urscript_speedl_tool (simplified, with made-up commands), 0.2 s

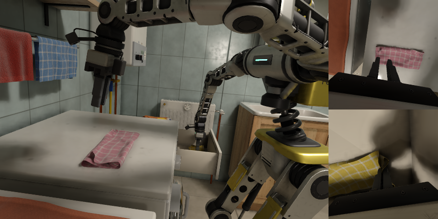R 267 538 1296, -1 100 -4, 10 4 99, 3. L -158 103 509, -18 98 2, 13 0 99, 20. Base. Camera 1120, 2 22 98, 100 -8 0

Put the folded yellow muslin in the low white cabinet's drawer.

right: speedl(in_tool([0.001, 0.005, 0.002, -0.02, -0.01, 0.00]), a=5)
right: rq_move(255)
left: speedl(in_tool([0.000, 0.000, 0.000, 0.00, 0.00, 0.00]), a=5)
left: rq_move(208)
set_base([0.000, 0.000, 0.00])
